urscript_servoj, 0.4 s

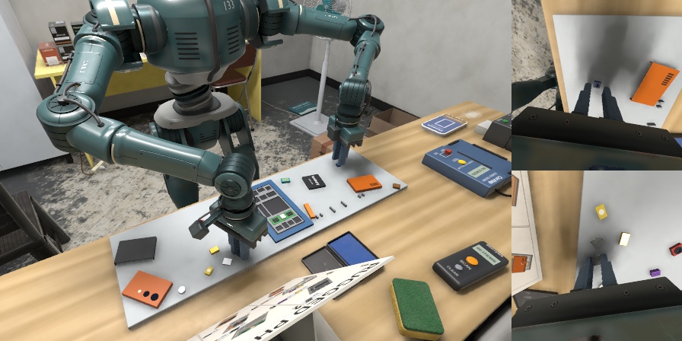R joints 74 27 -92 75 -102 78 -63, 527 -138 24, 0 0 -100, -92 -39 0, 15. L joints 74 61 -96 113 75 -75 131, 394 269 40, 0 0 -100, 98 -22 0, 21. Torso joints 404. Base. Camera 869 -296 533, -68 40 -61, 51 86 -1
servoj([1.2886, 0.4662, -1.5986, 1.3146, -1.7750, 1.3587, -1.0951]) # right
rq_move(220) # right
servoj([1.2938, 1.0682, -1.6767, 1.9683, 1.3077, -1.3038, 2.2915]) # left
rq_move(206) # left
set_torso([0.404])
set_base([0.000, 0.000, 0.0000])

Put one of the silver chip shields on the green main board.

servoj([1.3045, 0.4709, -1.5924, 1.3302, -1.7662, 1.3771, -1.0922]) # right
rq_move(233) # right
